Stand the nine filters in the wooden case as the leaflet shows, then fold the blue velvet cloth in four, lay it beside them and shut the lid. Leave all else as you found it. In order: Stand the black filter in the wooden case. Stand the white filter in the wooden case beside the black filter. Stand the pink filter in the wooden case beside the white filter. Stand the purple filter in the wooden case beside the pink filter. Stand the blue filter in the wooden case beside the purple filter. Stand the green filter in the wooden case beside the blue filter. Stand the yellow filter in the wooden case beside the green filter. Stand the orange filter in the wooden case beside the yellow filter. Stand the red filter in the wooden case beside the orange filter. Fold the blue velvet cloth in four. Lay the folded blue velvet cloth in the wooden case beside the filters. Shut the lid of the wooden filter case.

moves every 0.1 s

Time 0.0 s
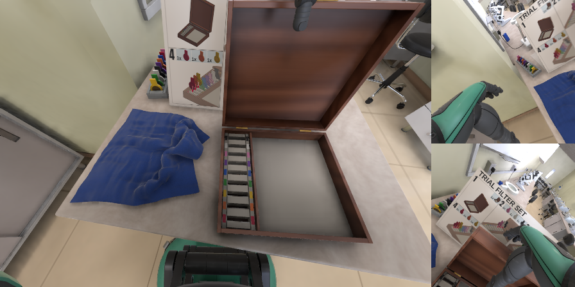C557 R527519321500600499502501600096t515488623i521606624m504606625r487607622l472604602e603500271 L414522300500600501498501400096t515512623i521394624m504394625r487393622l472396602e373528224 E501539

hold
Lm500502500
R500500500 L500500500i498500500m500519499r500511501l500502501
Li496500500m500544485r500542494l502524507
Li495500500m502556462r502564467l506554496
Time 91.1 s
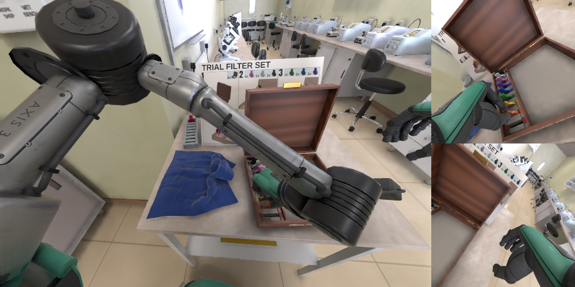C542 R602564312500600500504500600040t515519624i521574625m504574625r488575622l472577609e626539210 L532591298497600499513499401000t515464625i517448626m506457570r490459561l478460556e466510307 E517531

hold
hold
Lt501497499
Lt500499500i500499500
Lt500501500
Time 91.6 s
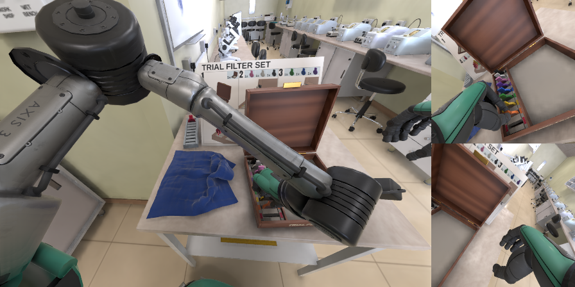C542 R602564312500600500504500600040t515519624i521574625m504574625r488575622l472577609e626539210 L532591298497600498513499401000t515465625i517449625m506457570r490459561l478460556e466510307 E517531

Lt500501500i500497501
Lt500502499i499496501
Lt500502499i499495501
Lt500505499i498491500m500500502r500500502l500500501
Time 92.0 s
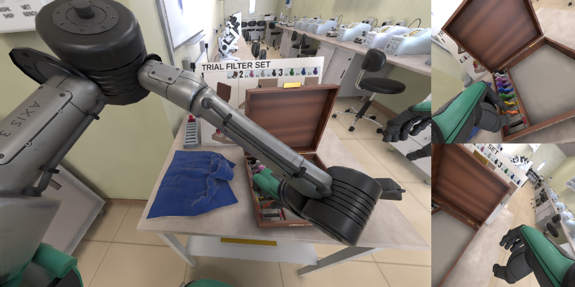C542 R602564312500600500504500600040t515519624i521574625m504574625r488575622l472577609e626539210 L532591298497600498513499401000t514467625i516447626m506457570r490459561l478460556e466510307 E517531

Lt500502500i499492500m500500503r500501503l500500502
Lt501499500i500495499m500500503
Lt501496500m500500502r500500502
L500495500i500499500r500500502l501500501
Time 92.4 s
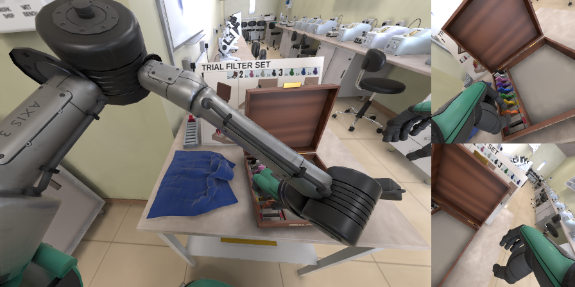C542 R602564312500600500504500600040t515519624i521574625m504574625r488575622l472577609e626539210 L532591298497600498513499401004t515468624i516442625m506457573r490460564l478460558e466510307 E517531

L500487500m500500501
L497480503
L492476509l500501501
L483480520
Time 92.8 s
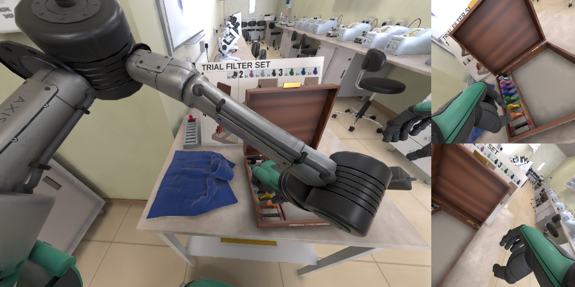C542 R602564312500600500504500600040t515519624i521574625m504574625r488575622l472577609e626539210 L531584299497600498513499401002t515466624i516441626m506457574r490460566l479460559e462507307 E517531

L473489532500501500500
L465497541501502499500e449499504
L461500544e445500501
L460500543e446503498
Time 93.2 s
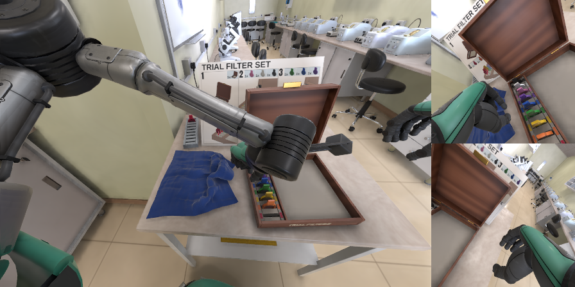C542 R602564312500600500504500600040t515519624i521574625m504574625r488575622l472577609e626539210 L519581314499600499511499401003t515466624i516441626m506457574r490460566l478461559e444506308 E517531

L460500542500501500500e447506495
L460500542501502500500e450508492
L460500543e452510490
L460499543501501499500e456510487
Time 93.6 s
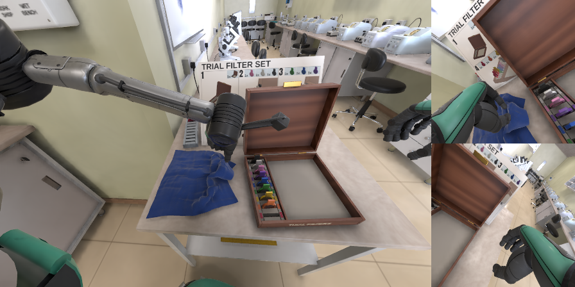C542 R602564312500600500504500600040t515519624i521574625m504574625r488575622l472577609e626539210 L503581331499600500509500400003t515466624i516441626m506457574r490460566l478461559e423509305 E517531

L461500544501501499500e459511486
L462500545501501499500e465511486
L464500545501501500500
L466500546501502500500
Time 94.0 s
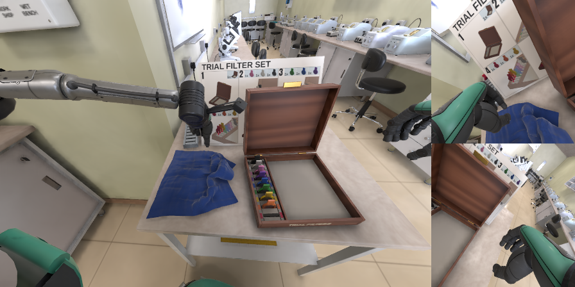C542 R602564312500600500504500600040t515519624i521574625m504574625r488575622l472577609e626539210 L487581349500600500508500400003t515466624i516441626m506457574r490460566l478461559e409514300 E517531

L467500548
L469500550501501499500
L472500551501501499500e498505500
L476500552e504503504
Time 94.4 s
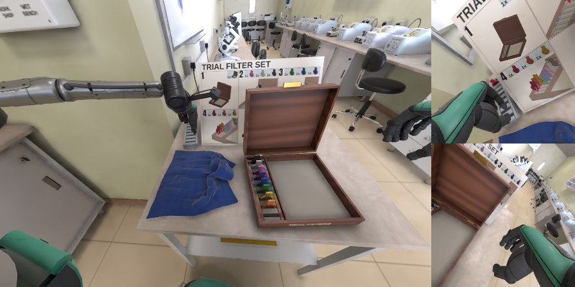C542 R602564312500600500504500600040t515519624i521574625m504574625r488575622l472577609e626539210 L475582368501600501506500400002t515466624i516441626m506457574r490460566l478461559e404518298 E517531

L480499554502502499500e511503509
L484499555e516505513
L487500556e524505516
L490501554501501499500e527507517
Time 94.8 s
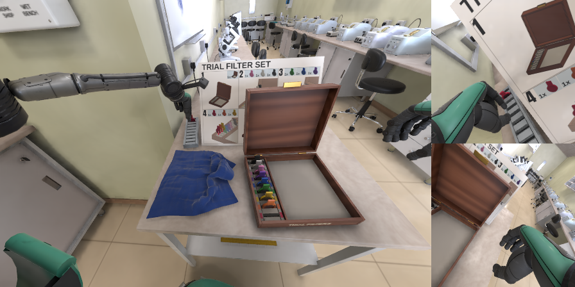C542 R602564312500600500504500600040t515519624i521574625m504574625r488575622l472577609e626539210 L467582390502600501504501400002t515466624i516441626m506457574r490460566l478461559e410519303 E517531

L494502549e530509518
L496506538
L499511523501501500500
L501510511
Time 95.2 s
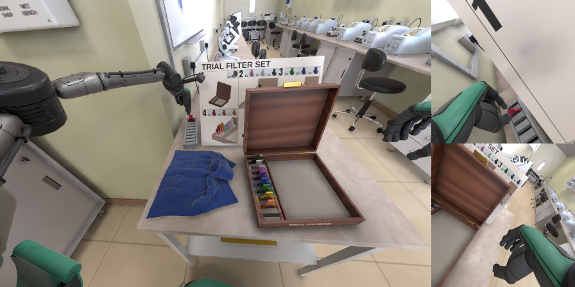C542 R602564312500600500504500600040t515519624i521574625m504574625r488575622l472577609e626539210 L465584406502600502502502400002t515466624i516441626m506457574r490460566l478461559e420523308 E517531

hold
L501501500
hold
hold
hold
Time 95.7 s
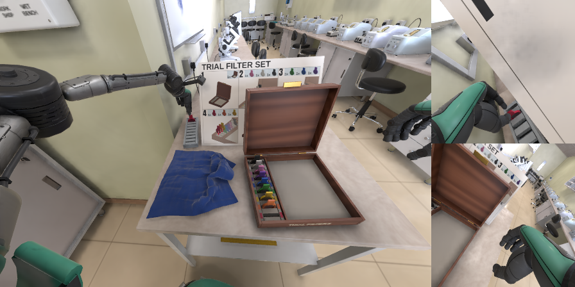C542 R602564312500600500504500600040t515519624i521574625m504574625r488575622l472577609e626539210 L465585407502600502502502400002t515466624i516441626m506457574r490460566l478461559e421524309 E517531

hold
L500505500
L500510500
L500513500
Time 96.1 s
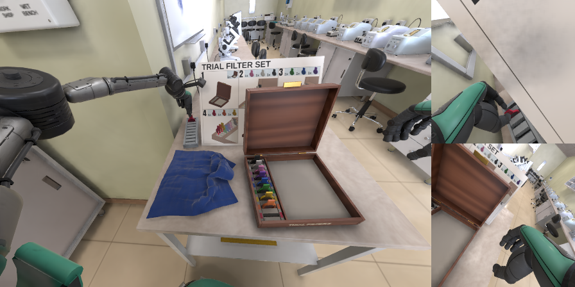C542 R602564312500600500504500600040t515519624i521574625m504574625r488575622l472577609e626539210 L465588407502600502502502400002t515466624i516441626m506457574r490460566l478461559e421525309 E517531

L500510500
L500506500
hold
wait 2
Lt500495500i500505500
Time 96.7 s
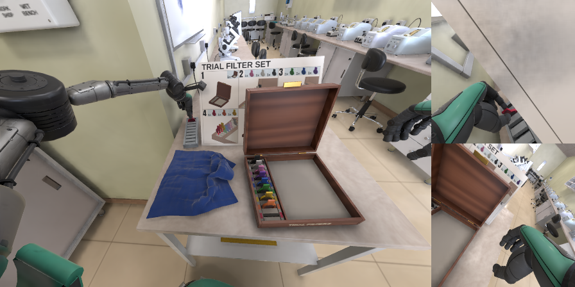C542 R602564312500600500504500600040t515519624i521574625m504574625r488575622l472577609e626539210 L465590407502600502502502400002t515466624i516441626m506457574r490460566l478461559e422527309 E517531

hold
Li501506500
Lt500495500i501506500
Lt500497499i501504499
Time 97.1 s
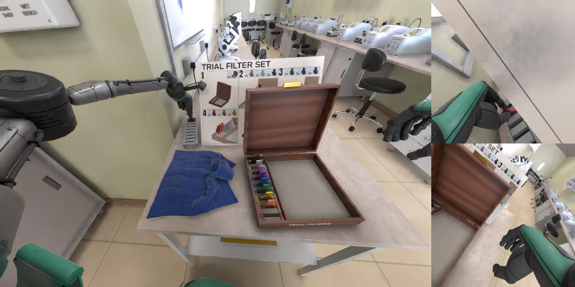C542 R602564312500600500504500600040t515519624i521574625m504574625r488575622l472577609e626539210 L465590407502600502502502400000t515462625i516445626m506457574r490460566l478461559e422527309 E517531

Li500504498m500500498r500500498l501500499
L500497500t500497498i500503498m500500497r500500497l501499498
L500490500i500501499m500500497l501500497
L500481500i500500499m500500497r500499497l500500498
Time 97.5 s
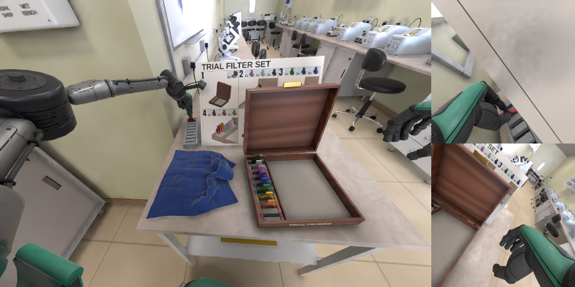C542 R602564312500600500504500600040t515519624i521574625m504574625r488575622l472577609e626539210 L465589407502600502502502400000t515464625i517448626m506457572r490460564l479460557e421526309 E517531

L500473499
L501467494e495484495
L503462486e489481491
L506469472e480480487
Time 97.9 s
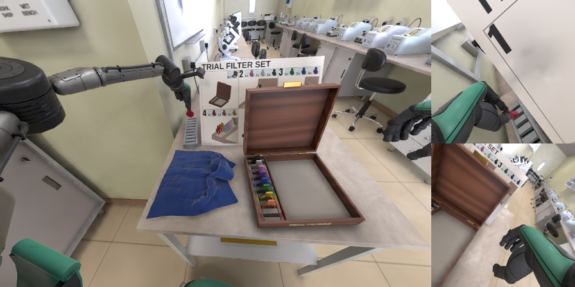C542 R602564312500600500504500600040t515519624i521574625m504574625r488575622l472577609e626539210 L466577405502600503502503400000t515464625i517448626m506457570r490459562l478461556e419521307 E517531

L510482456e473486483
L513496446e472490482
L516500443e475493483
L519502444t502494499i500500499l501499499e481495486
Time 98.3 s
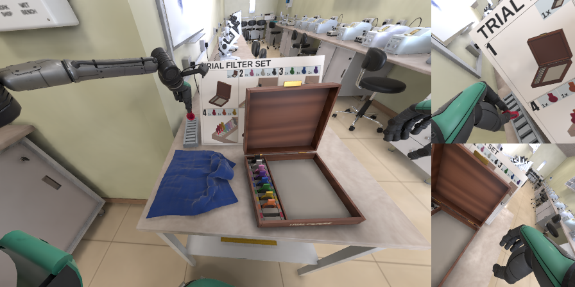C542 R602563312500600500504500600040t515519624i521574625m504574625r488575622l472577609e626539210 L470572386502600503502503400000t515464625i517448626m506457570r490459562l478461556e409516300 E517531

L522500445e486496489
L525501445e493495493
L527501446498501499500
L529501448
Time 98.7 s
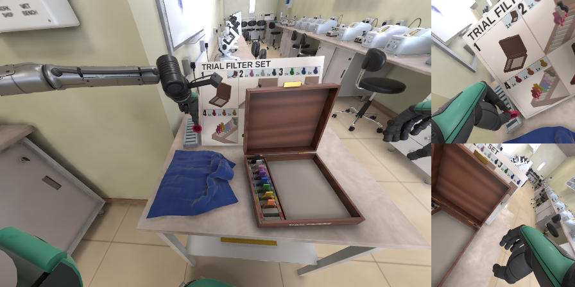C542 R602564312500600500504500600040t515519624i521574625m504574625r488575622l472577609e626539210 L480573364503600503502503400000t515464625i517448626m506457570r490459562l479460556e404514297 E517531

L531501449
L533501450e516488506
L534501451e521486508
L535500452e526486510
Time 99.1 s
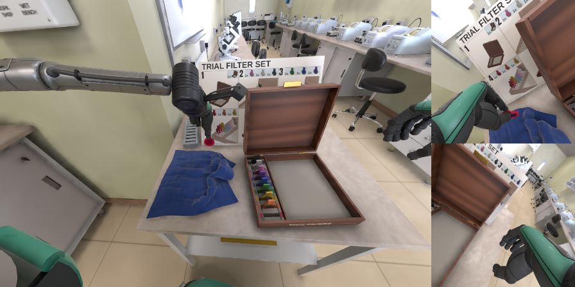C542 R602564312500600500504500600040t515519624i521574625m504574625r488575622l472577609e626539210 L493573344503600502501502400000t515464625i517448626m506457570r490459562l479460555e409510299 E517531

L536500452499501500500e529487511
L536501453e535485511
L536501453e540485510
L537500453e544486509
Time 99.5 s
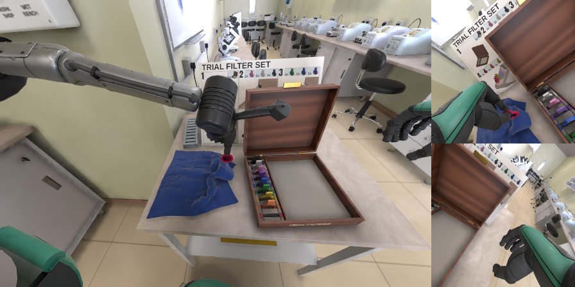C542 R602564312500600500504500600040t515519624i521574625m504574625r488575622l472577609e626539210 L507574326503600502501502400000t515464625i517448626m506457570r490459562l479460555e423505303 E517531

L537501453e547489508
L536502454499501500500e550490505
L535503453e552492502
L533504455e550493499
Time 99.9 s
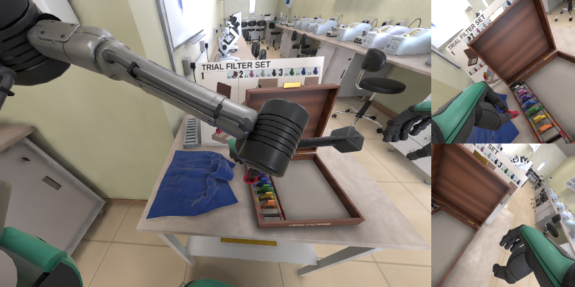C542 R602564312500600500504500600040t515519624i521574625m504574625r488575622l472577609e626539210 L521575307503600501500501400000t515464625i517448626m506457570r490459562l479460555e443500305 E517531

L530505459
L524503467
L517502476
L510501486
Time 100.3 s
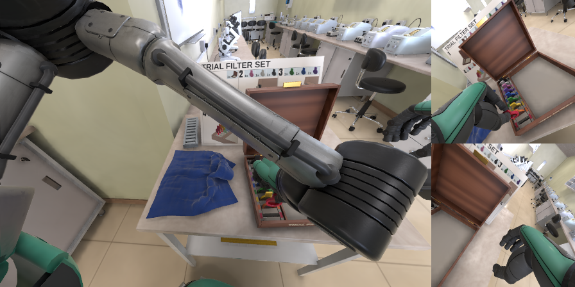C542 R602564312500600500504500600040t515519624i521574625m504574625r488575622l472577609e626539210 L531576293502600501500501400000t515464625i517448626m506457570r490459562l479460555e459499304 E517531

L504501494
L501500498
hold
hold
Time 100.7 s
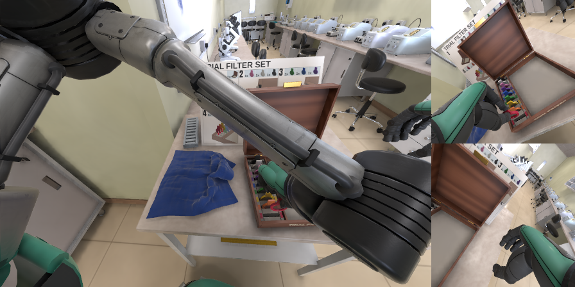C542 R602564312500600500504500600040t515519624i521574625m504574625r488575622l472577609e626539210 L533576291503600501500501400000t515464625i517448626m506457570r490459562l479460555e461499303 E517531

L499507501501497501500
L498514502502494502500
L499519502501494502500
L500519501501496501500
